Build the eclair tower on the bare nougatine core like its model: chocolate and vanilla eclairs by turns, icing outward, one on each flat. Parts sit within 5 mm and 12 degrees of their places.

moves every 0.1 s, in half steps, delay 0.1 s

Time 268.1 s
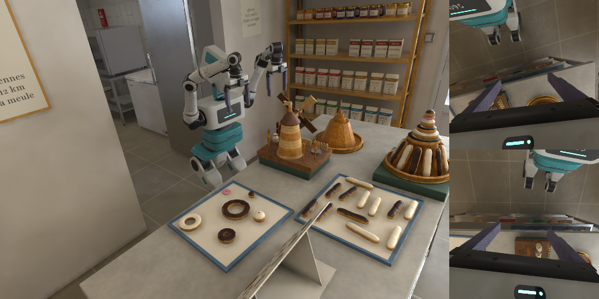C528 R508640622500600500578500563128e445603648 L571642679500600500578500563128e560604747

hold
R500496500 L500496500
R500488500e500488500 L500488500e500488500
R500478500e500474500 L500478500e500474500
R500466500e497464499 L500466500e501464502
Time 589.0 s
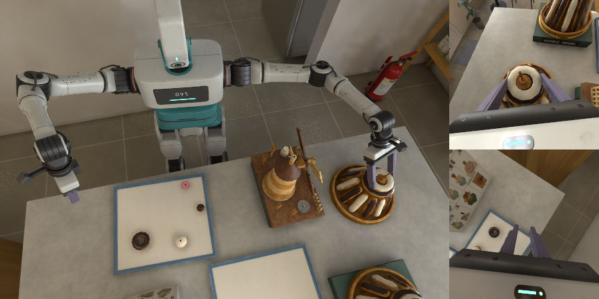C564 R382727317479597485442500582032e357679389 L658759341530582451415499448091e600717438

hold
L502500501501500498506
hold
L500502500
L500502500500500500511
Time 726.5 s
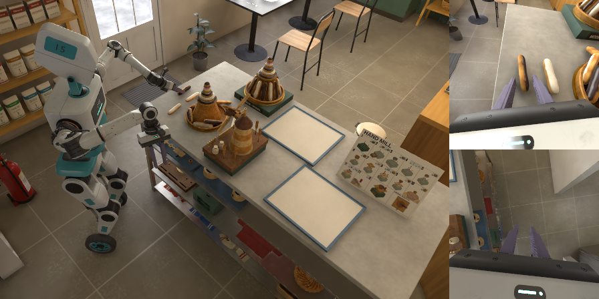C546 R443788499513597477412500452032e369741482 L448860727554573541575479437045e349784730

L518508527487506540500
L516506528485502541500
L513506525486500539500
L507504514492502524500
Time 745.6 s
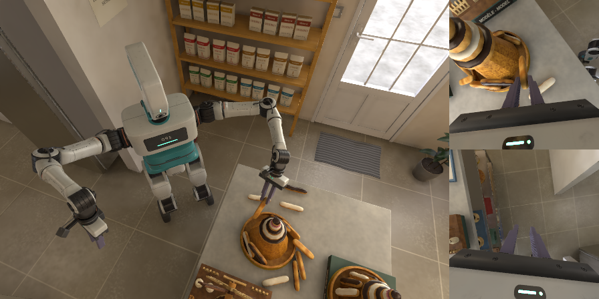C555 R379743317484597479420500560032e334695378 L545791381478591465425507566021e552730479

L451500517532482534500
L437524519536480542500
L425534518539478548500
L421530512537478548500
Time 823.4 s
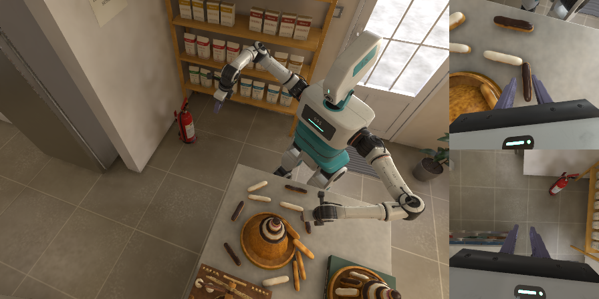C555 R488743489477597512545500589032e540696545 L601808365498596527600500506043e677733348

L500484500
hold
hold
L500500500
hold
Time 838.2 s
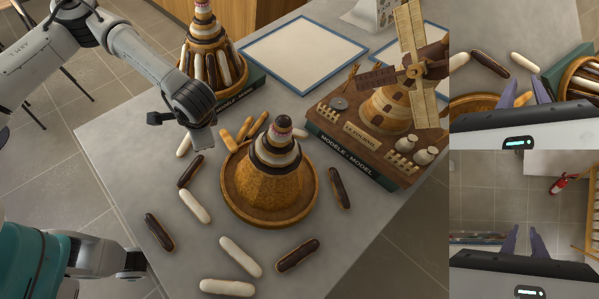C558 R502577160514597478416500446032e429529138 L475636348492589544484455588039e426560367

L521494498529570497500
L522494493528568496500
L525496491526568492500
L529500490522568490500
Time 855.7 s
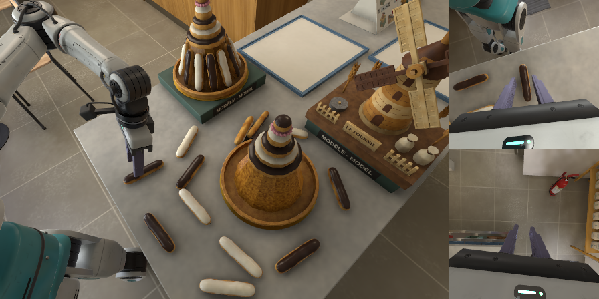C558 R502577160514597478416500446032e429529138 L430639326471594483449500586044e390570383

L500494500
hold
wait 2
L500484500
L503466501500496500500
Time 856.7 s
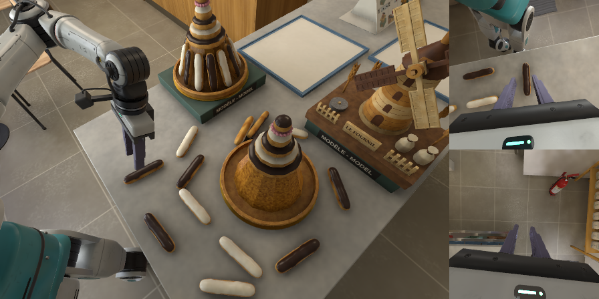C558 R502577160514597478416500446032e429529138 L436631327475594478433499574044e390569383

L568502515502430499500
L570508519503430501500
L571510520504430499500
L572512522504430499500e506494498
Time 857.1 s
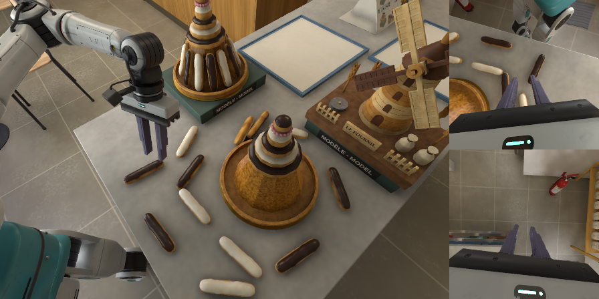C558 R502577160514597478416500446032e429529138 L451631331488595470405498531035e391569383

L570514523503432498500e508492497
L571514527503432498500
L571514532504430499500
L573514534504430499500
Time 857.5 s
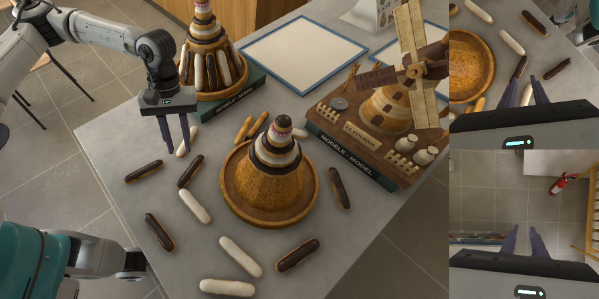C558 R502577160514597478416500446032e429529138 L467634336504596471402498479035e394568382

L571514539506432498500
L569512543506432498500
L569506546503432498500e526486492
L567504547502432496500
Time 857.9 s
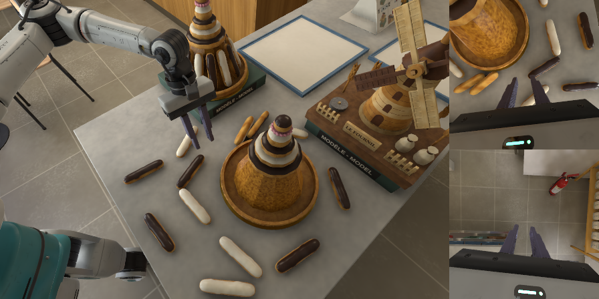C558 R502577160514597478416500446032e429529138 L482637345517596480426500433035e400566381

L563500545502432496500
L559498542501432497500
L558494541499432496500
L556494537499432496500
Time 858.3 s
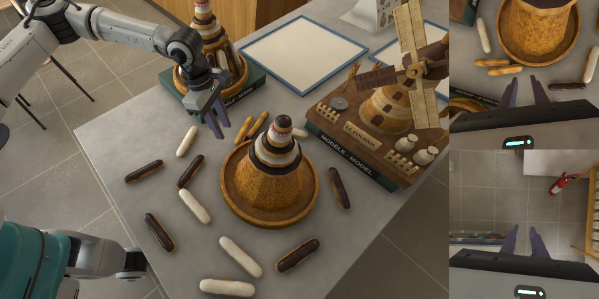C558 R502577160514597478416500446032e429529138 L496637354527596492468501405035e407564379

L555494536499432496500
L555494536501430494500e545482477
L553494537501430494500
L553494537500432493500
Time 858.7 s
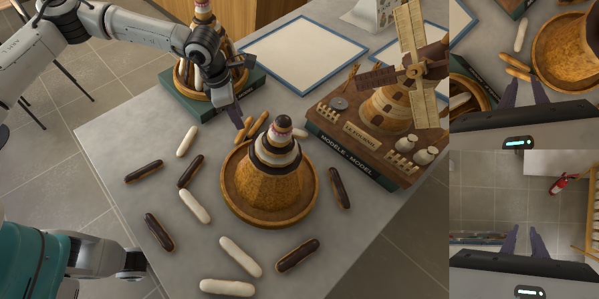C558 R502577160514597478416500446032e429529138 L508636362530595507519501402035e417561374

L550500536500432493500
L549502535503432493500
L544508531504438495500
L540514528504446495500
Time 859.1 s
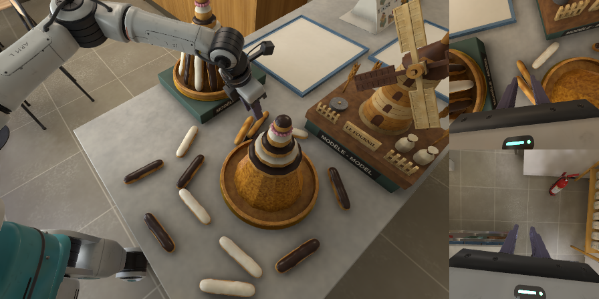C558 R502577160514597478416500446032e429529138 L519635370527594522565500424035e429561365

L530524523504462495500
L521528517502476496500
L509520511502488499500
hold
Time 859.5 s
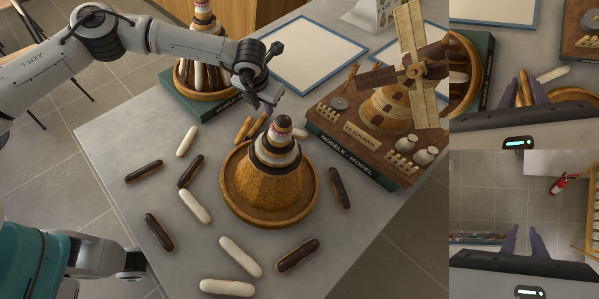C558 R502577160514597478416500446032e429529138 L525641374522593530582499443035e437564359

hold
hold
hold
L500512500501500502500
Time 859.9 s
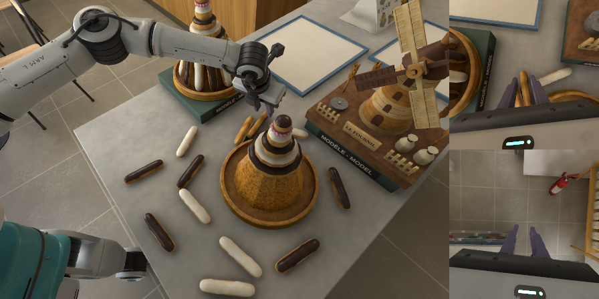C558 R502577160514597478416500446032e429529138 L525641374522593531583499444035e437564359

L501526502502500503500
L502530503502500503500
L502526503
L502522503
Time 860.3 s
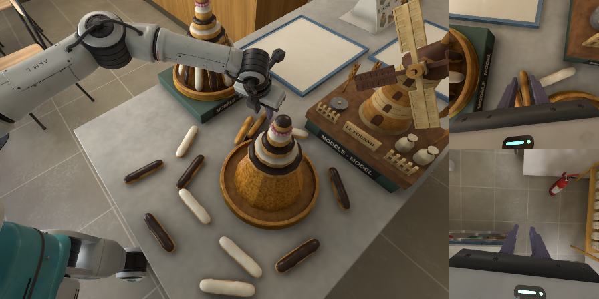C558 R502577160514597478416500446032e429529138 L525646375520593532583502444035e439567357

L502520503
L501516502
L501512502500500500496
L501508502
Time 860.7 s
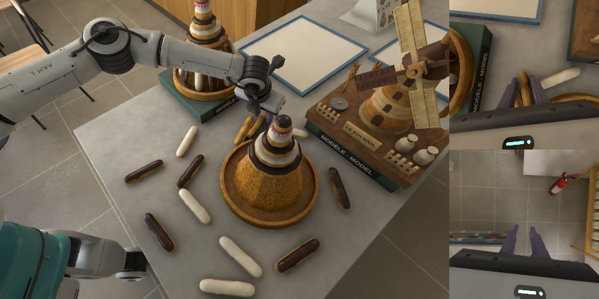C558 R502577160514597478416500446032e429529138 L526650375520593532583502444035e439569356

hold
L500502500
L500500500500500500496
hold
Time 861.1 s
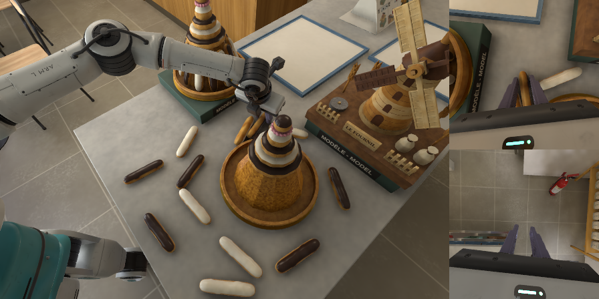C558 R502577160514597478416500446032e429529138 L526651376520593532583502444027e440569356

L500500500500500500496
hold
L500500500500500500496
hold
L500498500500500500496
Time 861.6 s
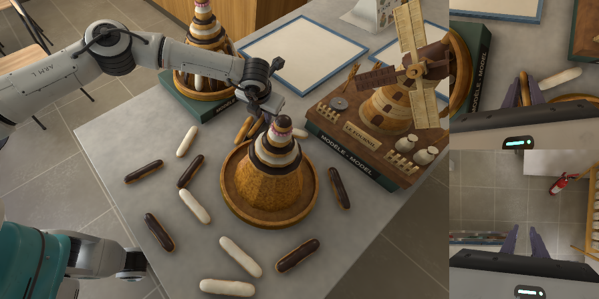C558 R502577160514597478416500446032e429529138 L526651376520593532583502444024e440569356

L500496500
L500492500500500500496
L500488500
L499482498
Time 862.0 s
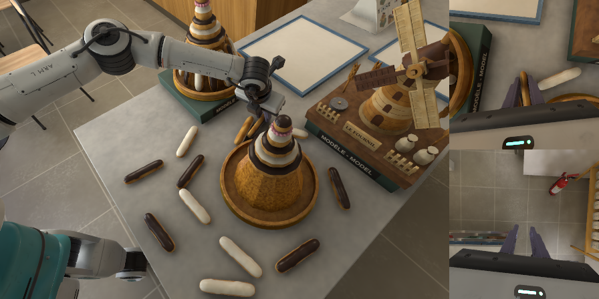C558 R502577160514597478416500446032e429529138 L526649376520593532582502444022e439569356

L494476499500500500496
L487472499e484476513
L479470502e482472517
L474472500
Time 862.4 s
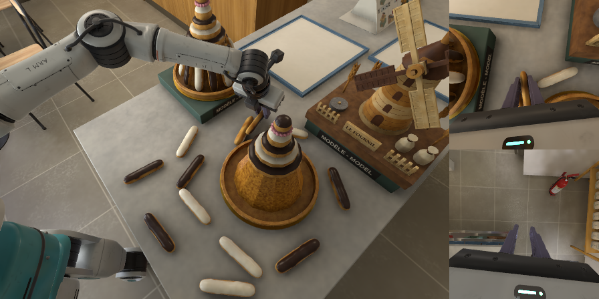C558 R502577160514597478416500446032e429529138 L523643376520593532582502443022e436564359

L471478500
L481488500
hold
L500500500
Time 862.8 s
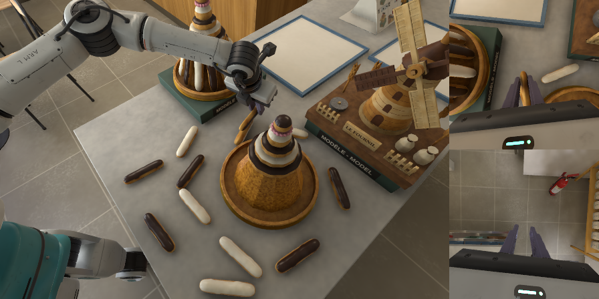C558 R502577160514597478416500446032e429529138 L519640376520593532583502444022e433562362

hold
hold
L488492503
L474484505
L458480506499498498500
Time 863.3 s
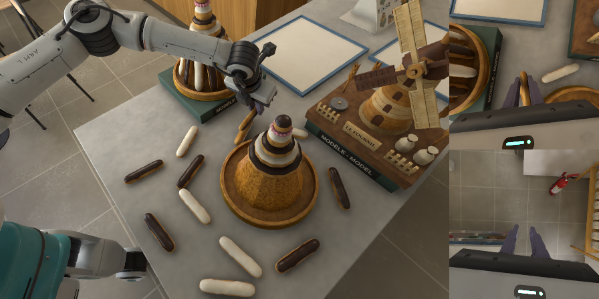C558 R502577160514597478416500446032e429529138 L518639376520593532582502443022e430561364

L445482503495494496500
L435500495490488488500
L430516484485482481500
L431518479484480479500
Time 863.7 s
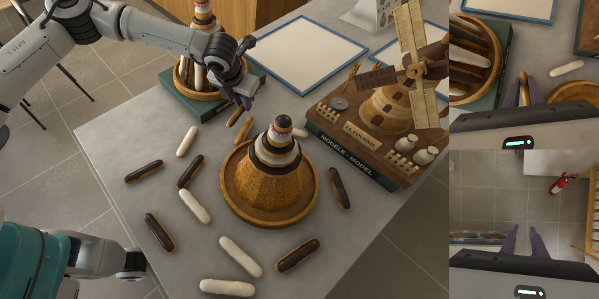C558 R502577160514597478416500446032e429529138 L505638376525592529586493449022e414561375

L438514479487484480500
L458522484491490487500
L478534493494494494500
L493538497
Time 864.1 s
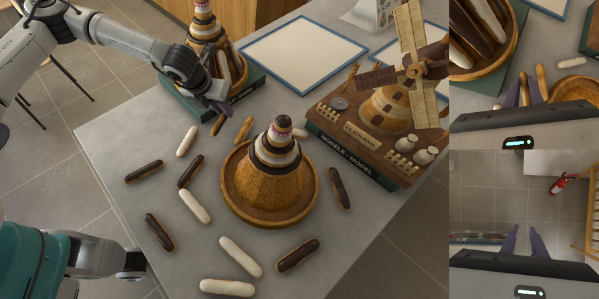C558 R501577160514597478416500446032e429529138 L494642372534591524589478460022e402566380

L499532498
L500524500
L501518502
L500512500
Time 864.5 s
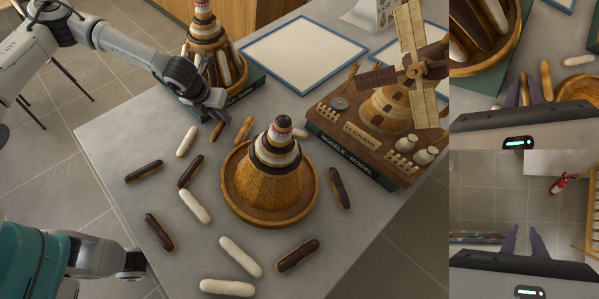C558 R502577160514597478416500446032e429529138 L493649372534591524589477460022e403567380

L500506500
L500502500
hold
hold
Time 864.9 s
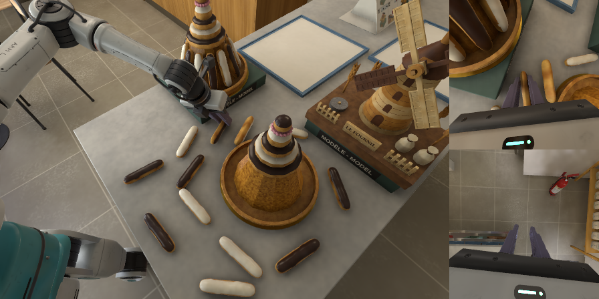C558 R502577160514597478416500446032e429529138 L494650372534591524589477460022e403567380

L500500500502500499510
L500500500502500499509
hold
hold
hold
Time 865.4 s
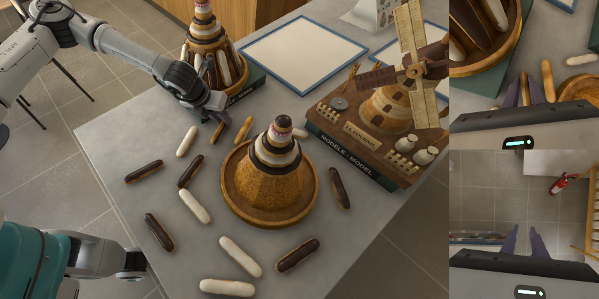C558 R502577160514597478416500446032e429529138 L494650372534591524589477460031e403568380

hold
hold
hold
L500498500500500500510
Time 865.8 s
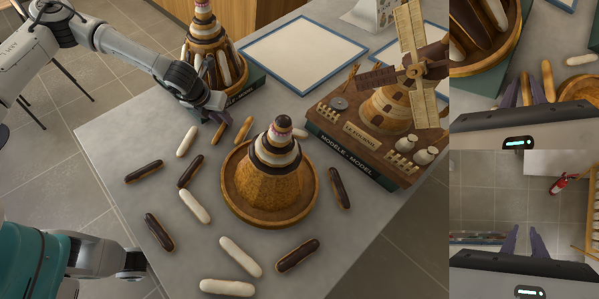C558 R502577160514597478416500446032e429529138 L494650372534591524589477460031e403568380

hold
hold
hold
hold
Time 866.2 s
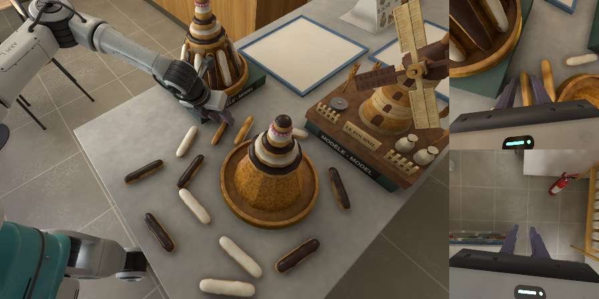C558 R502577160514597478416500446032e429529138 L494650372534591524589477460041e403568380

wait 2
L500484500
L500470500
L499460498
L499460498499500503460
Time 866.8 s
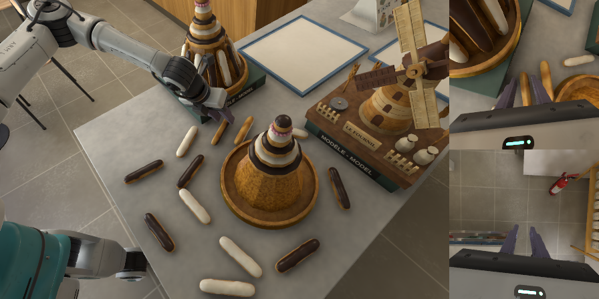C558 R502577160514597478416500446032e429529138 L493645372534591524589477460041e401567381

L502474492494502513500
L502492482488504522500
L503498476489504527500
L501498476487502528500
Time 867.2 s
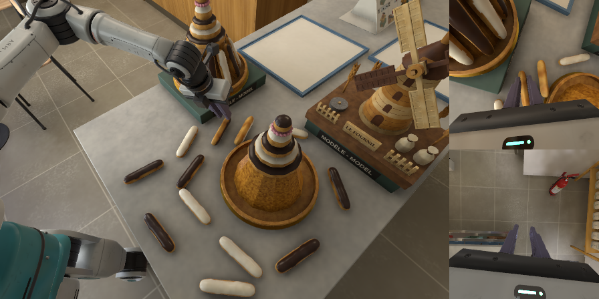C558 R502577160514597478416500446032e429529138 L494641370524595519590485459000e408564378

L499498477487502528500
L500500478488502525500
L501510487493500514500
L499522496
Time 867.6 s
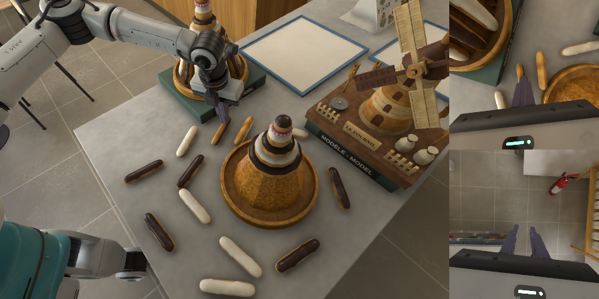C558 R502577160514597478416500446032e429529138 L494641365505599510591499459000e418562373

L500524500
L500520500500500500500
L500514500
L498508501
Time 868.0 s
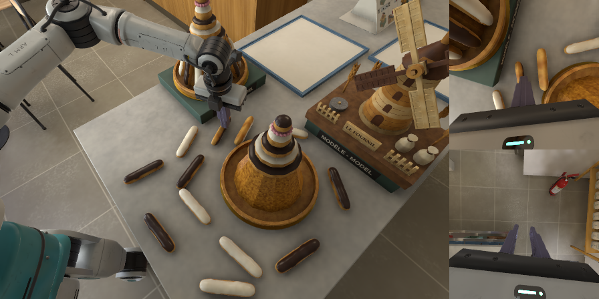C558 R502577160514597478416500446032e429529138 L494645364504599510591500459000e419564373

L493504504
L487502506
L486500507
L484500508
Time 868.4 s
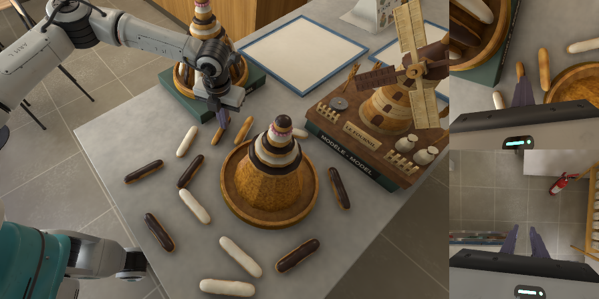C558 R502577160514597478416500446032e429529138 L492646365505599509591500459000e416564374

L484502508
L484502508
L484502508
L484502508
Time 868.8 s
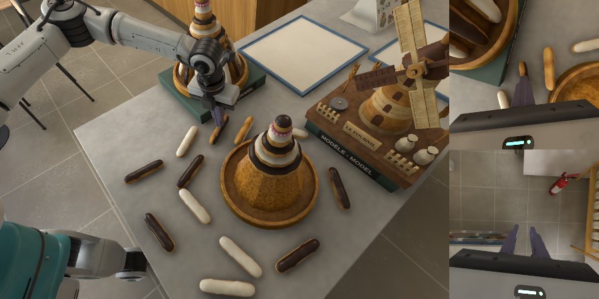C558 R502577160514597478416500446032e429529138 L489646367505599510591500459000e413565376

L486502507
L486504507
L483506507
L486506507
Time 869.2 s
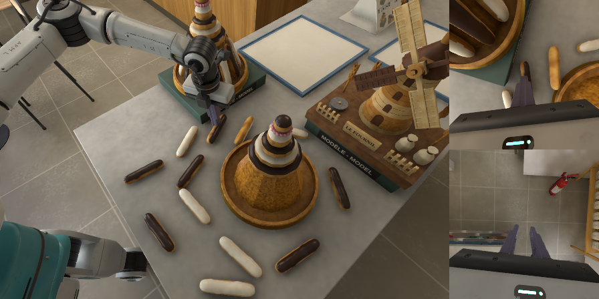C558 R502577160514597478416500446032e429529138 L485646368505599510591500459000e409565378

L491500504
L497492502
L500480500
L500472500
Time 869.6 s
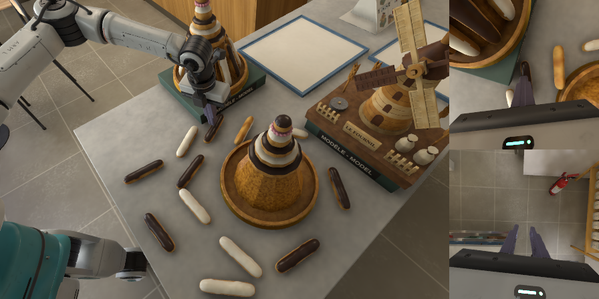C558 R502577160514597478416500446032e429529138 L483645369505599510591500459000e408565378

L500470500
L500472500
L500482500
hold
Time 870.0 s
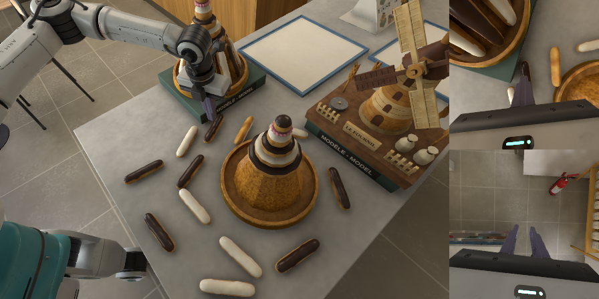C558 R502577160514597478416500446032e429529138 L483639369505599510591500459000e407564378

hold
hold
hold
L526498495498500501500
L554496491498502501500
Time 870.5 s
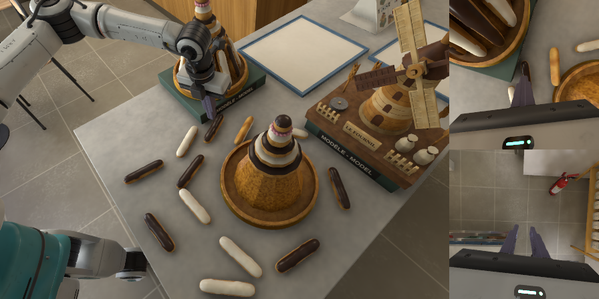C558 R502577160514597478416500446032e429529138 L484639369504599509591500459000e409564377

L578488484e577482461
L592482483e590480448
L597482479500500500500
L588494480
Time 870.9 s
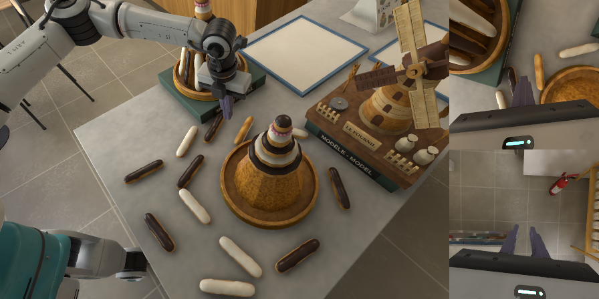C558 R502577160514597478416500446032e429529138 L501636366503600508591501458000e427561366

L561516486499502498500
L532536493
L513540501
L506534501
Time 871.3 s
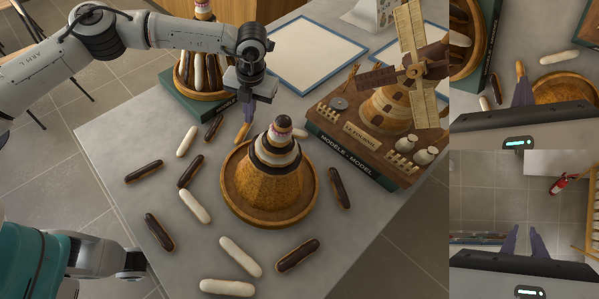C558 R502577160514597478416500446032e429529138 L513640363503600508591500458000e436564359

L500526500
L500520500
L498514501
L498508501
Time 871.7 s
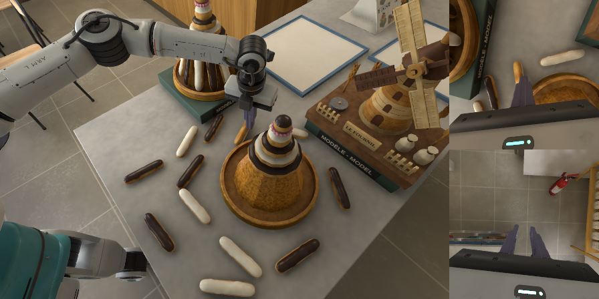C558 R502577160514597478416500446032e429529138 L513646363504600508591500458000e436566359

L492502503
L487500506
L484502508
L484502508
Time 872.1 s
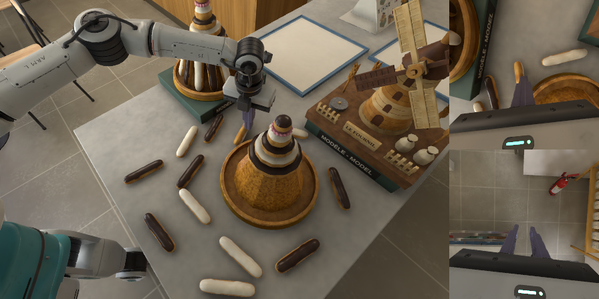C558 R502577160514597478416500446032e429529138 L511646364504600508590500457000e434566362

L484502508
L484502508
L484500508
L484500508
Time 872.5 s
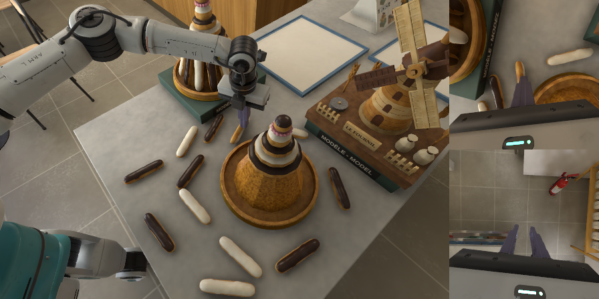C558 R502577160514597478416500446032e429529138 L508646366504600508591500458000e431566365

L484500505
L484502508
L484504508
L484506508
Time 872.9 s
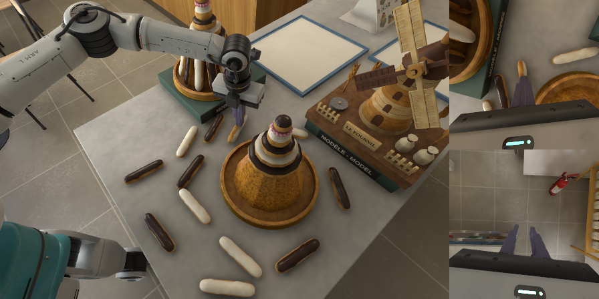C558 R502577160514597478416500446032e429529138 L504646367504600508591500458000e427565367

L486506507
L487506506
L491500504
L496492501
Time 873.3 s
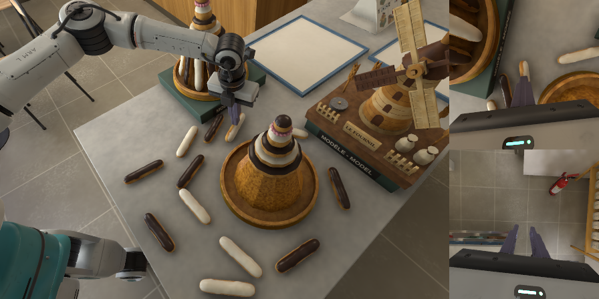C558 R502577160514597478416500446032e429529138 L501646368504600508591499458000e425565369

L500482500
L500474500
L500470500
L500470500
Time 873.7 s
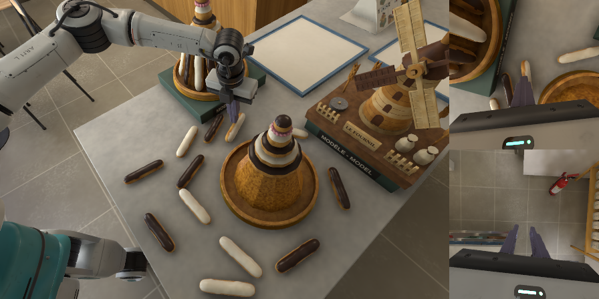C558 R502577160514597478416500446032e429529138 L501642369504600508591500458000e424564370

L500482500
hold
hold
hold
